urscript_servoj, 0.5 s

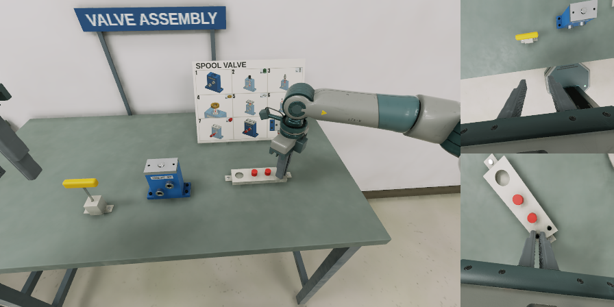R joints 85 43 -91 108 -95 87 -159, 580 -219 35, 0 0 -100, 68 -73 0, 9. L joints 113 63 -78 128 -61 108 -111, 406 322 296, 0 0 -100, -2 -100 0, 48. Torso joints 678. Camera 137 -8 558, 72 -7 -69, -10 -99 0
servoj([1.4875, 0.7563, -1.5865, 1.8803, -1.6502, 1.5182, -2.7684]) # right
rq_move(238) # right
servoj([1.9711, 1.1077, -1.3579, 2.2357, -1.0606, 1.8898, -1.9342]) # left
rq_move(159) # left
set_torso([0.678])

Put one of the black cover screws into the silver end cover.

servoj([1.5874, 0.6854, -1.5607, 1.8846, -1.5544, 1.5837, -2.7315]) # right
rq_move(255) # right
servoj([1.9689, 1.1090, -1.3587, 2.2365, -1.0630, 1.8885, -1.9358]) # left
set_torso([0.679])
